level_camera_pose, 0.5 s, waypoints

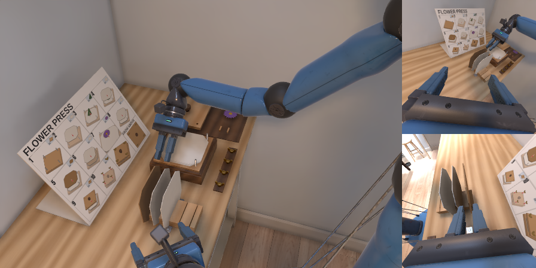R -118 821 757, -24 64 -73, -95 0 31, 20. L -88 684 398, -39 50 77, 89 0 45, 94. Base. Camera 1757, 0 69 72, 100 0 0
R470705439476564427405500531020 L478671349461550577589500545094 B500500500

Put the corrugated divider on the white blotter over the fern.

R468712432476564427405500531020
